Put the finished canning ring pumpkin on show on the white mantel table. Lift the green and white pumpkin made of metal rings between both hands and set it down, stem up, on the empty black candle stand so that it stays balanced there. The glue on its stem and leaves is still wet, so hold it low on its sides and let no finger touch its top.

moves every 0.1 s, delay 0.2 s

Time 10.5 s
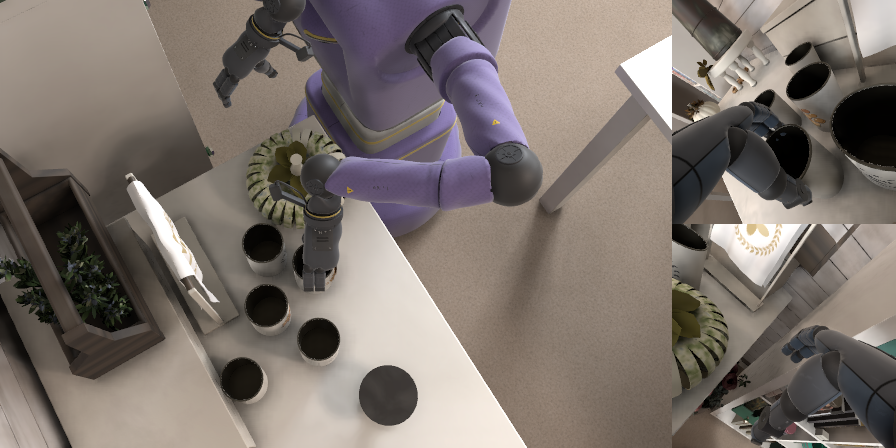C573 R461800404500600499414499448083t517489604i526592607m507592607e429759471 L494810323500600501498499600067t517501606i526418607m507418607e567745342

hold
Lt500495500i500504500m500502500
Lt500499500i500499500m500499500
Lt500502500i500498500m500498500
Lt500504500i500496500m500496500
Lt500510498i500489499m500490499
Lt500518493i500478491m500483494
Lt499522489i500476487m500477488
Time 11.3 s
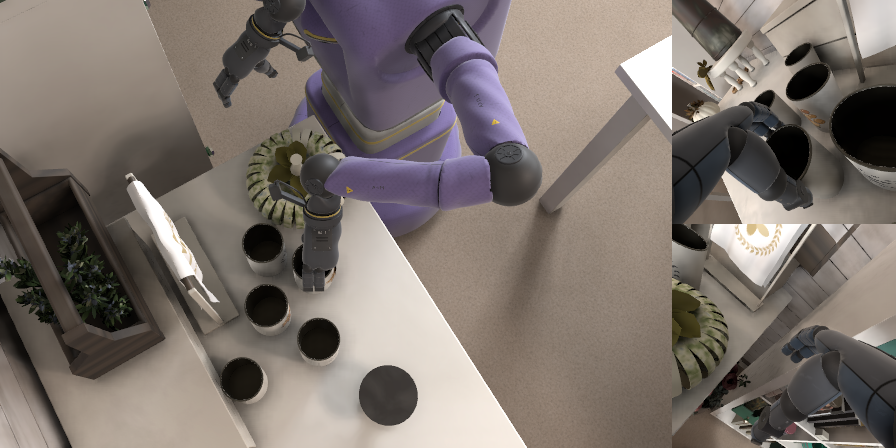C573 R461800404500600499414499448083t517489604i526592607m507592607e429759471 L494810323500600501498499600072t517503606i526416607m507416607e567745342

Lt499519488
Lt500512490i500488491m500489492
Lt501506494m500494496
hold
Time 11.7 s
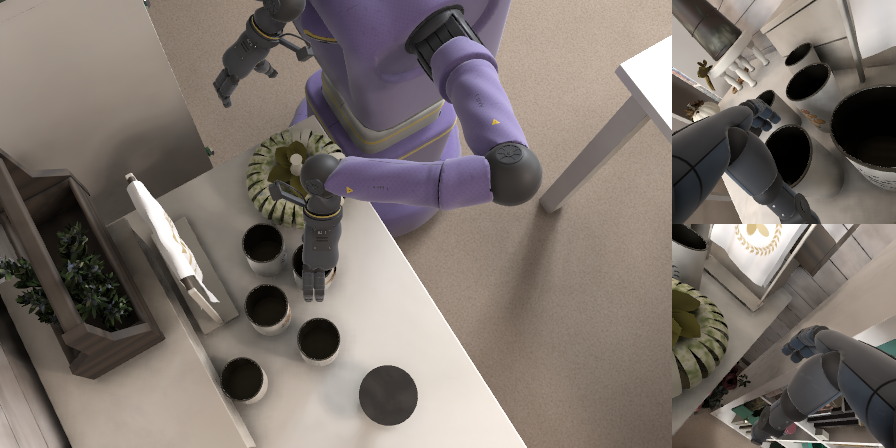C573 R461800404500600499414499448083t517489604i526592607m507592607e429759471 L494810323500600501498499600083t516525597i526393597m507393597e567745342

Lt501501498
hold
hold
L501494502
L501486502
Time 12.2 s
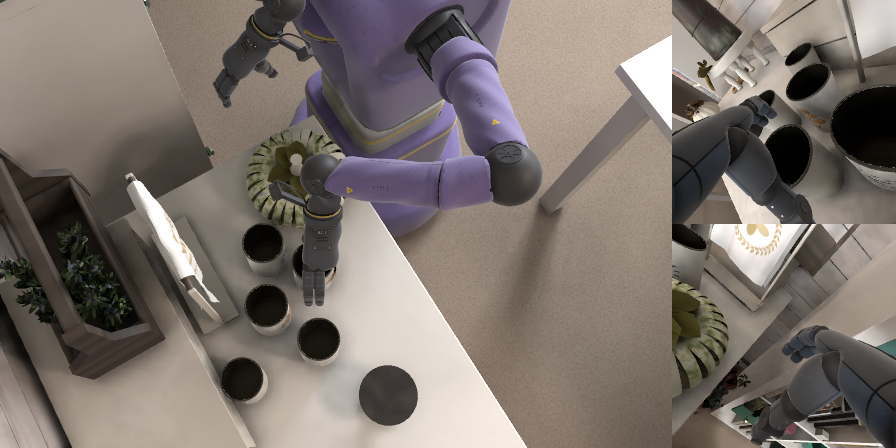C573 R461800404500600499414499448083t517489604i526592607m507592607e429759471 L494810323500600501498499600083t517531590i526387592m507387592e567745342

L501476501
L501467500
L506466492
L515473478
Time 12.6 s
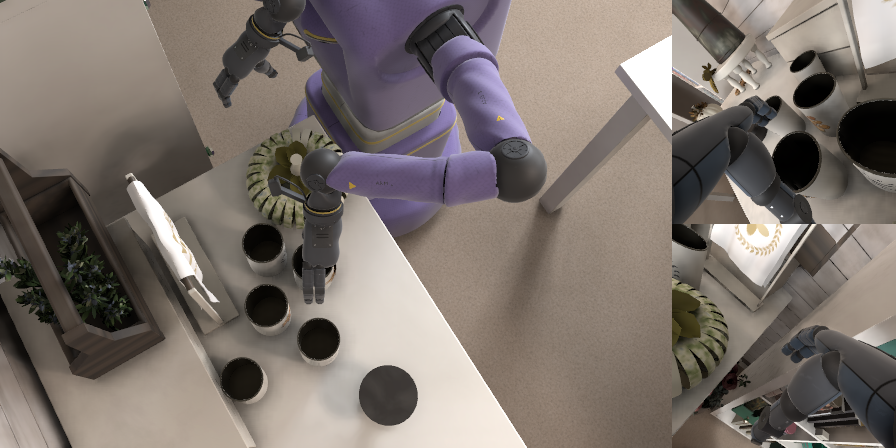C573 R461800404500600499414499448083t517489604i526592607m507592607e429759471 L494803323500600501498499600083t517531590i526387592m507387592e568743343

L523484466
L527495460
L528500458
L528502458e516529495
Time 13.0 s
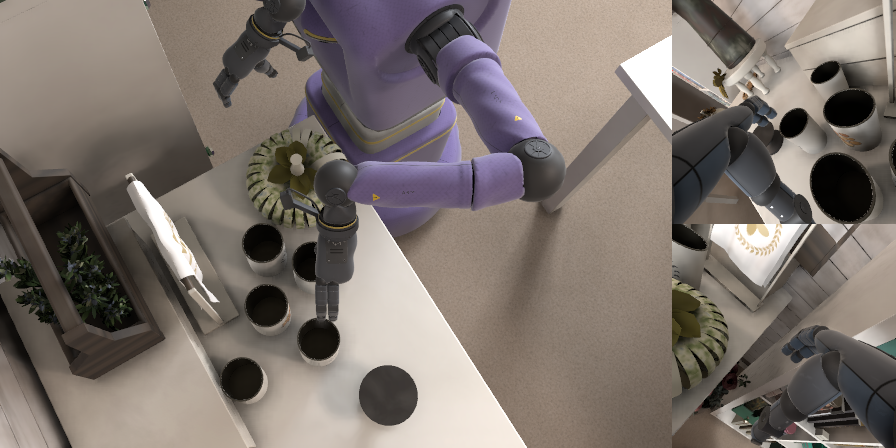C573 R461800404500600499414499448083t517489604i526592607m507592607e429759471 L501794311500600501498499600083t517531590i526387592m507387592e576746344

L528504458e514529496
L528507458e510526497
L527511460498499500500
L525513463
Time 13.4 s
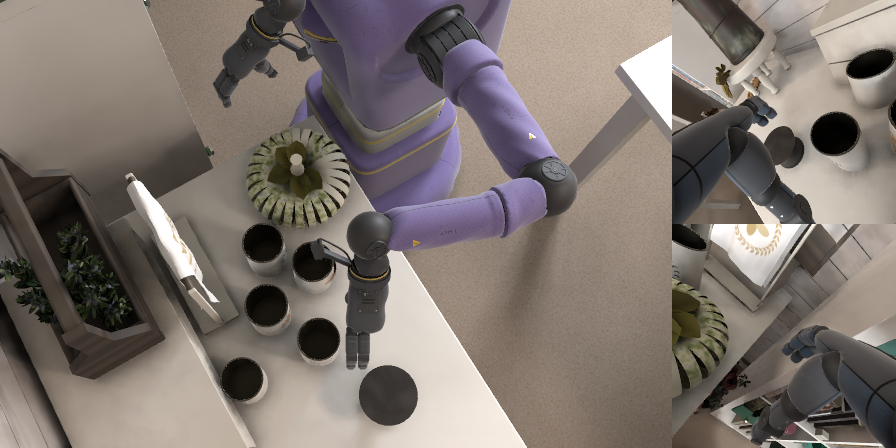C573 R461800404500600499414499448083t517489604i526592607m507592607e429759471 L513796292500600501498499600083t517531590i526387592m507387592e584759342

L522514467
L520513471
L517511477
L513508482
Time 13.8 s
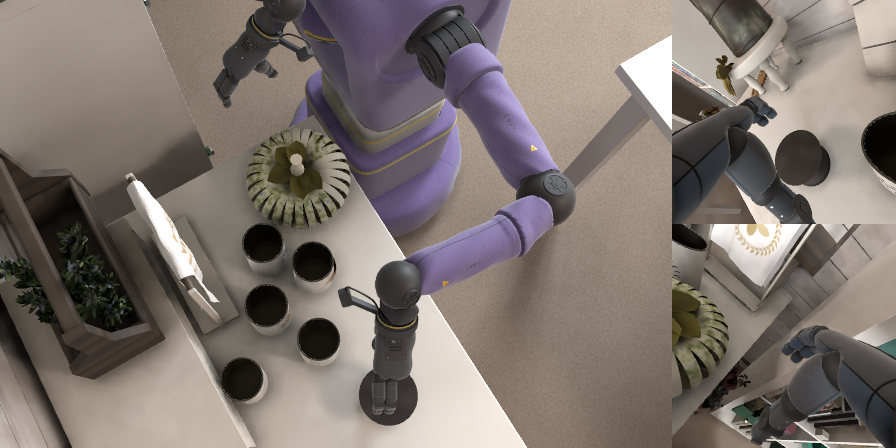C573 R461800404500600499414499448083t517489604i526592607m507592607e429759471 L523802276500600500497500600083t517531590i526387592m507387592e587768341

L509505489
hold
hold
L501498502500500500500
